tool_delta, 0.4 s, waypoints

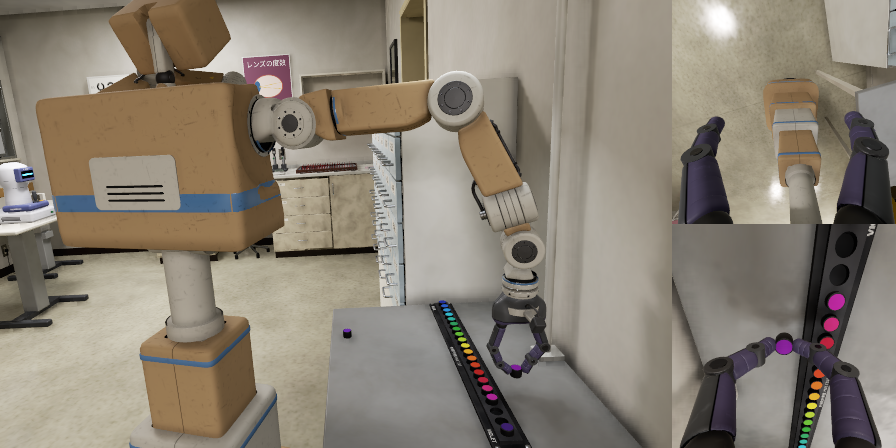R 306 465 763, 1 100 4, -100 1 2, 15, tips 0 -16 146, 0 16 146. L -279 193 1359, 0 100 0, 96 0 -29, 126, tips 0 75 146, 0 -74 147. Base. Camera 523, -1 22 97, 100 6 0

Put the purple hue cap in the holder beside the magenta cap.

R567550499500490500485t500511495i500486495 L500500500500500500500 B500500500
